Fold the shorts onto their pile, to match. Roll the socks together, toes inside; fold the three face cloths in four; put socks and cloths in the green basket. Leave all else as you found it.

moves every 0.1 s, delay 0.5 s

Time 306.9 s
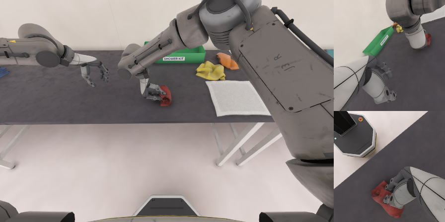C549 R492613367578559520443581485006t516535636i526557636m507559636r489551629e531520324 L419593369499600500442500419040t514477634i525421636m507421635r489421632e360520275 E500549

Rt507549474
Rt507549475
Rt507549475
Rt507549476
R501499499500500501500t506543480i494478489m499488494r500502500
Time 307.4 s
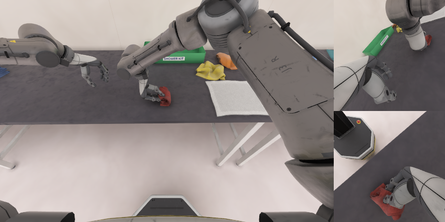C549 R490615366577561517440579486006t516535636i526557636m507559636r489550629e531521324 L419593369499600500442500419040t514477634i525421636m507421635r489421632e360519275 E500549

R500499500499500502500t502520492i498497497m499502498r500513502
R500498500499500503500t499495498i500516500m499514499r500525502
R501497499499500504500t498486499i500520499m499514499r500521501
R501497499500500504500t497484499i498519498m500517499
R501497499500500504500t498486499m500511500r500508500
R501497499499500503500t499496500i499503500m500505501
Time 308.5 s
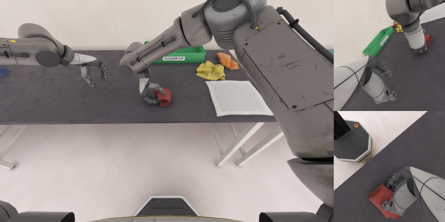C549 R489614366573567516435574486042t514521634i524580635m507579635r489576631e534519324 L419592369499600500442500419040t514477634i525421636m507421635r489421632e360519275 E500549

R493496497499500505500t500505499i500497500r500498500
R493496497499500505500t499498501m500498500r500497500
R495491498499500507500t498496502i500501501
R497482498498500511500t499496502r500497500e517493501
R499476498497500513500t499497501
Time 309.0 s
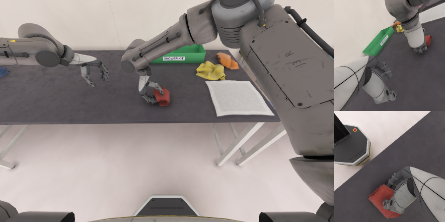C549 R487613366568572514430569484029t516532633i525576635m506578635r489576631e537519325 L419592369499600500442500419040t514477634i525421636m507421635r489421632e360519275 E500549

R500475499497500514500m500500501r500498500
R505480501497503514500t498491501i500503500m500503501r500506500
R514486505498506513500t498490501i500504501m500504501r500508500
R520490506498508512500i500504500
R521490507498509511500m500502500e533501499
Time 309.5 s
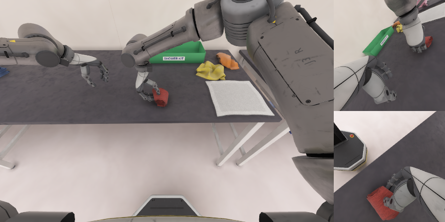C549 R484609365558580513422560482025t516534633i525574635m506574634r489573631e543517325 L419593369499600500442500419040t514477634i525421636m507421635r489421632e360519275 E500549

R521490507498509511500t500499500e531501498
R520491507499509511500
R521491507500509511500
R521491506500509511500
R521491506500509511500
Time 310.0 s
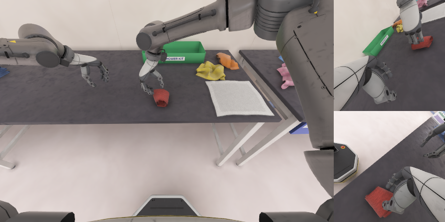C549 R487600366538592506409539486038t514524634i525578636m506578636r489578631e560515326 L419593369499600500442500419040t514477634i525421636m507421635r489421632e360520275 E500549

R521492506500509511500
R520491506501509511500
R520491506501509511500e529503490
R516493504501506509500e521503493
Re510503497
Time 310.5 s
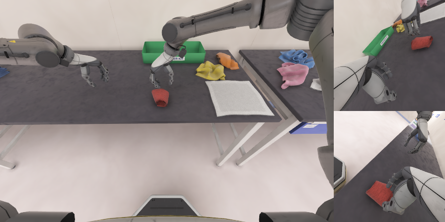C549 R496596370520598500402520501040t514523634i525579635m507579635r489579631e578514323 L419593369499600500442500419040t514477634i525421636m507421635r489421632e359520275 E500549

hold
hold
hold
R501499499
B500499500
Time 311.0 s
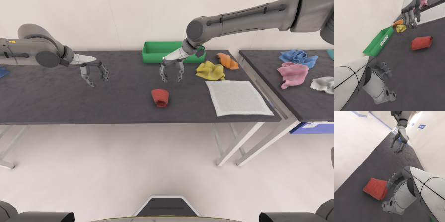C549 R504592374502600499401502516040t514523634i525579635m507579635r489579631e593516318 L419593369499600500442500419040t514477634i525421636m507421635r489421632e359520275 E500549

B501493500
B503483500
B505470500
B507459500
B509450499
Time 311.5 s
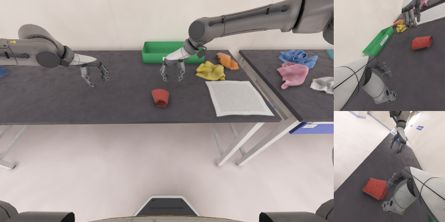C549 R505592374500600500401500516040t514523634i525579635m507579635r489579631e594516318 L419593369499600500442500419040t514477634i525421636m507421635r489421632e359520275 E500549

B510442499
B510436499
B511433500
B511433499
B511434499
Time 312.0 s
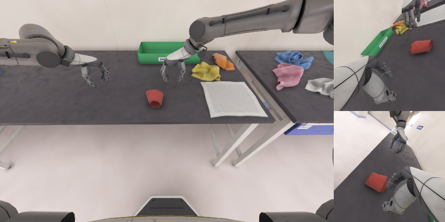C549 R506592374500600500401500516040t514523634i525579635m507579635r489579631e596516318 L420593369499600500442500419040t514477634i525421636m507421635r489421632e361520276 E500549

B510438499
B510443500
B508451500
B507461499
B505472499
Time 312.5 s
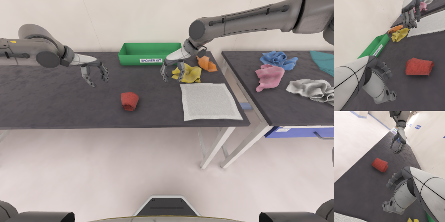C549 R505592374500600500401500516040t514523634i525579635m507579635r489579631e598516319 L419593369499600500442500419040t514477634i525421636m507421635r489421632e363520276 E500549

B503485500
hold
hold
hold
hold
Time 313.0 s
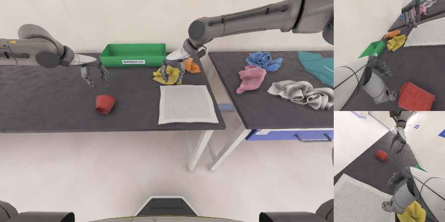C549 R505593374500600499401500516040t514523634i525579635m507579635r489579631e593516318 L418593369499600500442499419040t514477634i525421636m507421635r489421632e358520275 E500549

hold
hold
hold
hold
R508499497500505500500t500498500i500502500m500502500r500502500 L511499499500498500500t500502500i500498500m500498500r500498500
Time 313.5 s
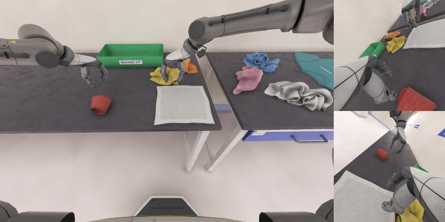C549 R505592374500600500401500516040t514523634i525579635m507579635r489579631e594516318 L419593369499600500442500419040t514477634i525421636m507421635r489421632e360520275 E500549

R517500496500510500500 L522499499500496500500
R526499495500514500500 L533499498500494500500
R530500494500517500500e512477482 L537499497500492500500
R529501494501519500500e505470481 L539501497500492500500
R527502495501519500500 L538502498501492500500
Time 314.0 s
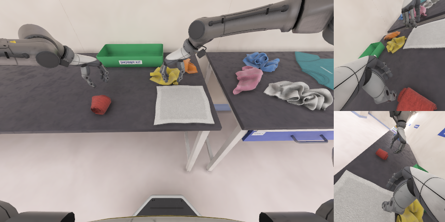C549 R505592374500600500401500516040t514523634i525579635m507579635r489579631e594516318 L419593369499600500442500419040t514477634i525421636m507421635r489421632e359520275 E500549

R526502495501519500500e493469483 L536503498501492500500
R525503494500519500500e490471485 L536503498500491499500
R522504492499518500500e518503490 L535503498500492499500
R521505493499518500500e538527494 L534503497500492500500
R523506497500519500500 L534505497500492500500
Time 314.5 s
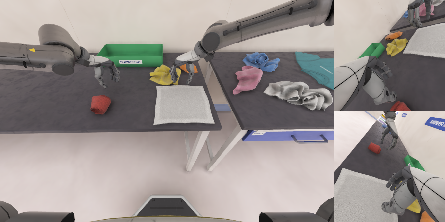C549 R517593372500600500409500541043t514521634i525581635m507581635r489581631e599505310 L434593368499600500451499413043t514479634i525419636m507419635r489419632e363520283 E500549

R521505497501519500500 L534505498500492500500
R517506495501519500500 L531507497500492500500e525503526
R516507495501520500500 L530507497501492500500
R515508496500520500500 L531507497501492500500
R513509497500519500500 L531508497500492500500
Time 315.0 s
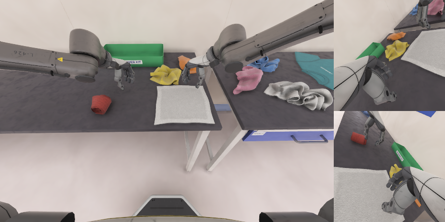C549 R529595370500600499427501568043t514521634i525581635m507581635r489581631e606500303 L452595368500600500465500406044t514479634i525419636m507419635r489419632e371522296 E500549

R512509497500518500500 L529509498500492500500
R511511496500518500500 L528510498500491499500
R509512497500518500500e498509507 L528512497500492499500e531508521
R507515497500517500500e495509510 L527514497500493500500
R505523497500514499500e495516513 L524522497501493500500
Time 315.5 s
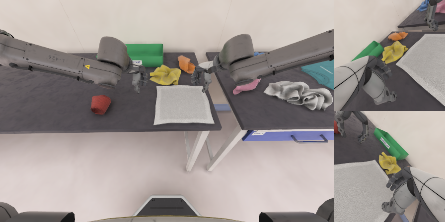C549 R538599368500600500455500589043t514521634i525581635m507581635r489581631e617510300 L469599367500600500479500402044t514479634i525419636m507419635r489419632e383524308 E500549

R504530497500510499500e496522514 L520531497501494500500
R503530498500506500500e496520512 L516531497500496500500
R502524499501504500500 L511524498500497500500
R500513498 L506513498
R499504498500501500500
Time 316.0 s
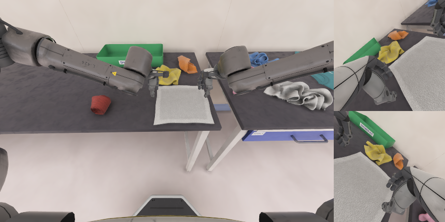C549 R543605367499600500487500599043t514521634i525581635m507581635r489581631e618516302 L484605366500600500494500400044t514479634i525419636m507419635r489419632e398528319 E500549

hold
hold
hold
hold
R499499499 L499499499
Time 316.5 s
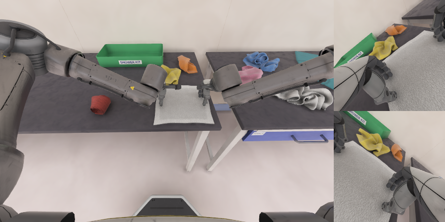C549 R545618366500600500498500600043t514521634i525581635m507581635r489581631e617525306 L491618365500600500501500400044t514479634i525419636m507419635r489419632e407538325 E500549

R498499499 L498499499
hold
hold
hold
L500500499
R500500499 L500502499
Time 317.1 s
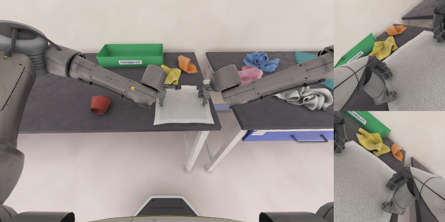C549 R545618366500600500499500600043t514521634i525581635m507581635r489581631e617525307 L491618366500600500501500400044t514479634i525419636m507419635r489419632e408538325 E500549

R500502499 L499503499
R499503499 L499503499
R499503499 L499503499
R500502499 L499503499
R500503499 L499503499
L499504499m499500500
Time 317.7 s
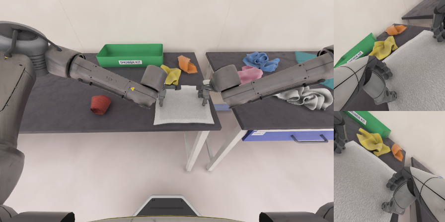C549 R545618366500600500498500600043t514521634i525581635m507581635r489581631e616525307 L491619366500600500501500400044t514479634i525419636m507419635r489419632e407538325 E500549

hold
L499503499
R500503500
Ri500499501
hold
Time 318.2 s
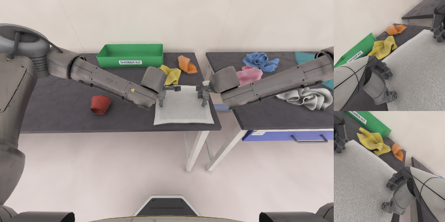C549 R545620367500600500498500600043t514521634i525581635m506581635r489581631e616526308 L491620366500600501501501400043t514479634i525419636m507419635r489419632e407540326 E500549

Rt500500499m500501500
Lt500499501
Lm500499501
Rt500501500i501501499
Rt500502501i500495500m500498501r500497500 Lt501497500i500503500m500502501r500504500
Rt501504501i500494500m500496501r500495500 Lt501494499i500505500m500505500r500505500
Ri500495500r500495500 L499503499t501493500r500505500
Rt501505500i500494500m500495500r500495500 Li500505500m500505500r500506500
R500503498t501506500i500493500m500494500r500495500 Lt501496500i500505500m500505500r500506500
Rr500495500 Lt501494500i500505500r500506500
Rt501505500i500493500m500495500r500495500 Li500506500m500505500r500506500
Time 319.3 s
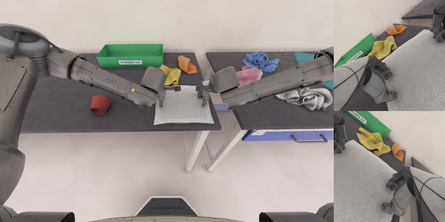C549 R545620367500600501498499600043t514520634i525580635m507580635r489581631e616526308 L491620366500600501501501400043t514479635i525420636m506420635r489420632e407540326 E500549

R500502499t501506500i500493500m500495500r500495500 L500502499t501494500i500506500r500506500
Rt501506500i500493499m500495500r500495500 Lt501494500i500506500m500504501r500506500
R500503499t501506500i500492499m500495500r500495500 L499503499t501493499i500506499m500505500r500506500
Rt501506500i500493499m500495500r500495500 L499503499t501493499i500506499m500505500r500506500
Rt501506500m500495500r500495500 Lt501494500i500506500m500505500r500506500
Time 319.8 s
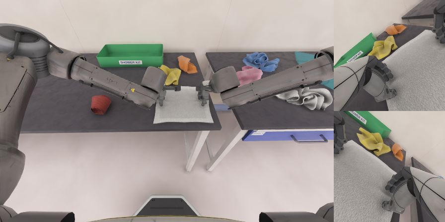C549 R545620367500600501498499600030t514525634i525571636m507572635r489572631e616526308 L491620366500600501501501400030t515473635i525427636m506427635r489429632e407540326 E500549

Rt501507500i500495500m500495500r500495500 Lt501495500m500505500r500506500
Rt501507499i500495500m500495500r500495500 Lt501495500i500504500m500504500r500506500
Rt501507499i500495500m500495500r500495500 Lt501494500i500506500m500505500r500506500
Rt501507499i500494499m500495500r500495500 Lt501493500i500506500m500505500r500505499
Rt500502500m500495500r500495500 L499502499t501495499i500506499m500505500
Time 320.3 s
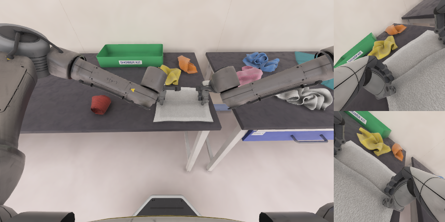C549 R544620367500600500498500600017t515530635i525562636m507565635r489566631e616526308 L491620366500600500501500400017t516466635i525434635m507432635r489437632e407540326 E500549

Rm500494500r500495500 Lt500498499i500508499m500506500
Rt501509498i498496499m500497499r500496500 Li499504499m500506500
Rt503527491i496487495m499493496 Lm500506499
Rt506541481i494479490m499489493 Lt501495499i499502499
R500502499t507547475i493476487m498487492 Lt502480494i498511496m499505497
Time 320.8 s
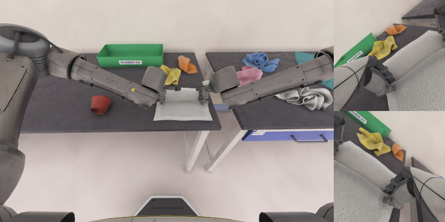C549 R544620367500600500498500600004t516536635i525555636m507558636r489557632e616526308 L491620366500600500501500400005t516461636i525440636m507439636r489447632e407540326 E500549

Rt507546475 Lt504465485i496519492m499509495
R500502499t506545476i493476487m497487493 Lt507453475i493526487m498513493
Rt506545476 Lt507454475i494526487m499513493
R500503499t506545476 Lt506455475i497527486
Rt506545476 Lt506456476i494526487
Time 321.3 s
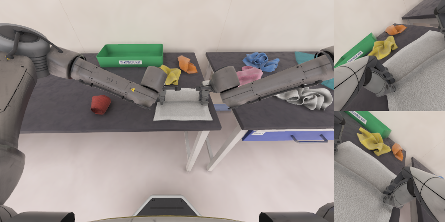C549 R544620367500600500498500600000t516537635i525552635m507555635r489552632e616526308 L491619366500600500501500400003t516463635i525443636m507444636r489448631e407540326 E500549

Rt506545476 Lt506455475m498513493
Rt506545476 Lt506455475i493527486
R500502499t506545476 Lt506455475
Rt506545476 L499503499t506455475
Rt506545476 Lt506455475
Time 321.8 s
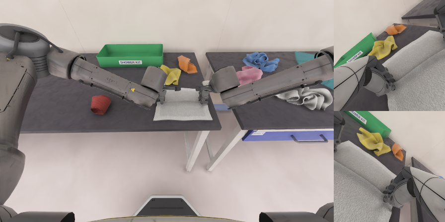C549 R544620367500600500498500600000t517539635i525553635m509555635r489552632e616526308 L491620366500600500501500400000t517460635i525444636m508445635r489449631e407540326 E500549

R500503499t506545476 Lt506455475
Rt506545476 L499502499t506455475
Rt506545476 Lt506455475
Rt506545476 Lt506455475
R500502499t506545476 Lt506455475
Rt506545476 Lt506455475
Rt506545476 L499503499t506455475
Rt506545476 Lt506455475
Rt506545476 L499502499t506455475
Rt506545476 Lt506455475
R500503499t506545476 Lt506455475
Rt506545476 Lt506455475
Rt506545476 Lt506455475
Rt506545476 Lt506455475
Rt506545476 Lt506455475
Rt506545476 Lt506455475
Rt506545476 Lt506455475
R500498499t506545476 L499498499t506455475
R501489498t506545476 L499489498t506455475
R501478497t506545476 L499478497t506455475
R500467494t506545476 L500467494t506455475i492526487
R500462491t506545476e500474488 L500462491t506455475e499474495
R500463490t506545476 L499464489t506455475e500474494
R500465487t506545476m496486493 L499465487t507454475m496514493e499475493
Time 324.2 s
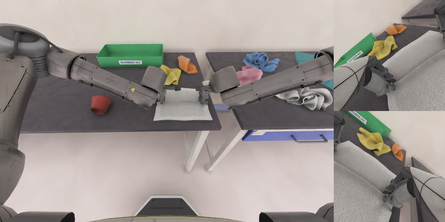C549 R544619367500600500498500600000t517539635i525553635m509555635r489552632e616526308 L491619366500600500501500400000t517460635i526444636m509445635r489449631e407539325 E500549

R500468482499500499500t506545476 L499468483t507454475
R500470478t506545476 L500470479t507454475
R500473476t506545476 L500473476t507454475i492527486
R499478478t506545476 L500478477t507454475
R499484482t506545476 L499484482t507454475
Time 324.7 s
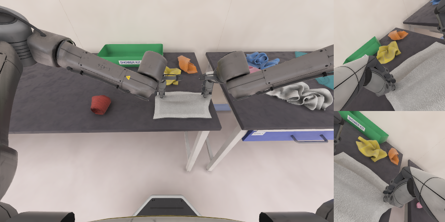C549 R545606364500600500499500600000t517539635i525553635m509555635r489552632e618515301 L491606363500600500501500400000t517460635i526445636m509445635r489449631e406529323 E500549

R500490488t506545476 L499490488t507454475i492527486
R500495494t506545476 L499495494t507454475
R499498498t506545476 Lt507454475
Rt506545476 Lt507454475
Rt506545476 Lt507454475
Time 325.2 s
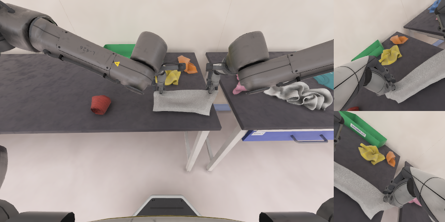C549 R545591355500600500499500600000t517539635i525553635m509555635r489552632e622507292 L492591354500600501501501400000t517460635i526445636m508445636r489449631e404518319 E500549

Rt506545476 Lt507454475
Rt506545476 Lt507454475
Rt506545476 Lt507454475
Rt506545476 Lt507454475
Rt506545476 Lt507454475
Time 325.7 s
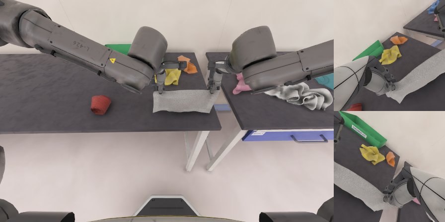C549 R545587350500600500499500600000t517539635i525553635m509555635r489552632e623506290 L491587350500600500501500400000t517459635i526444636m508444636r489449631e404516318 E500549

R500499499t506545476 Lt507454474m497516491
Rt506545476 Lt507454474
R500500499t506545476 Lt507454474
R499505503498500500500t506545476 L499505503498499500500t507454474
R497511509496500500500t506545476 L498511509496499500500t507454474
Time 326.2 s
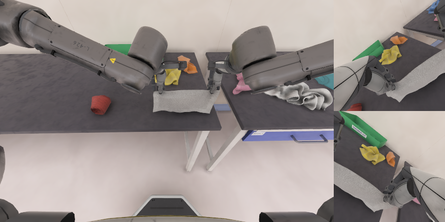C549 R545587350500600500499500600000t517539635i525553635m509555635r489552632e623506290 L491587350500600500501500400000t517459635i526444636m509444637r489449631e404516318 E500549

R497518516494500500500t506545476 L496518515493500500500t507454474
R497521520493500500500t506545476e485504520 L496522519492500500500t507454474e502513505
R497523521492500500500t506545476e482505521 L497524522492500500500t507454474e504514506
R497522522493500500500t506545476e482508522 L498522523493500500500t507454474
R498521523493500500500t506545476e482509522 L497522523493500500500t507454474
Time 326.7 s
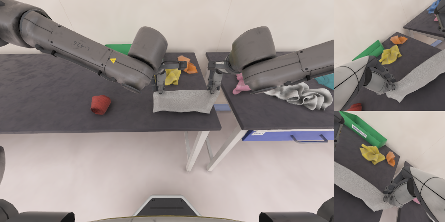C549 R545588351500600499499501600000t517539635i525553635m509555635r489552632e622506291 L491588350500600499502499400000t517459635i527444636m505445636r489449631e404517318 E500549

R498520524493500500500t506545476e481509522 L497521524493500500500t507454474
R498520525493500500500t506545476e480510522 L498521524493500499500t507454475
R499521525493500500500t506545476e479512522 L498520525493500499500t507454475
R499520525492500500500t506545476 L499520525492500500500t507454474
R499519525491500500500t506545476 L498520525491500500500t507455474
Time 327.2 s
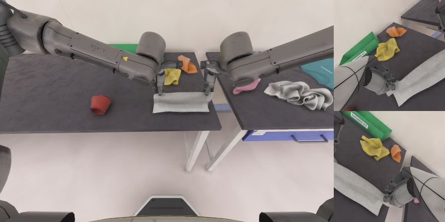C549 R544599361500599485499515599000t517539635i525553635m509555635r489552632e615508300 L490599360500599485502485401000t517459635i527444636m505445636r489449631e405523321 E500549

R499517525491500500500t506545476 L499518524491500499500t506455474
R499515522492500500500t506545476 L499515522493500499500t507455474
R500512517494500499500t506545476 L499511517495500500500t507455474
R500508512496500499500t506545476 L499508512496500500500t507455474
R500503506t506545476 L499504506t507455474
